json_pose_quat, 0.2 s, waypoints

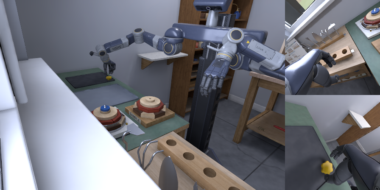R 233 -689 55, 0 0 -100, -93 -36 0, 56, tips 15 11 124, 24 82 125, 7 82 125, -10 40 66, -21 39 60. L 412 191 235, 0 0 -100, -100 0 0, 30, tips 15 -24 124, 24 -69 125, 7 -70 125, -10 -40 66, -22 -39 59. Base. Camera 1125 443 533, -69 -59 -42, -66 75 4
{"right": {"position": [0.233, -0.689, 0.055], "rotation": [0.000, 0.823, -0.568, 0.000], "gripper": 0.056, "thumb": [0.015, 0.011, 0.124], "index": [0.024, 0.082, 0.125], "middle": [0.007, 0.082, 0.125], "ring": [-0.010, 0.040, 0.066], "little": [-0.021, 0.039, 0.060]}, "left": {"position": [0.412, 0.191, 0.235], "rotation": [0.000, 0.706, -0.708, 0.000], "gripper": 0.030, "thumb": [0.015, -0.024, 0.124], "index": [0.024, -0.069, 0.125], "middle": [0.007, -0.070, 0.125], "ring": [-0.010, -0.040, 0.066], "little": [-0.022, -0.039, 0.059]}, "base": [0.000, 0.000, 0.000]}

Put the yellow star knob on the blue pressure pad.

{"right": {"position": [0.233, -0.686, 0.028], "rotation": [0.000, 0.816, -0.577, -0.001], "middle": [0.007, 0.083, 0.125]}, "left": {"rotation": [-0.002, 0.706, -0.708, 0.000], "thumb": [0.015, -0.025, 0.124], "index": [0.024, -0.070, 0.125], "little": [-0.021, -0.039, 0.060]}}
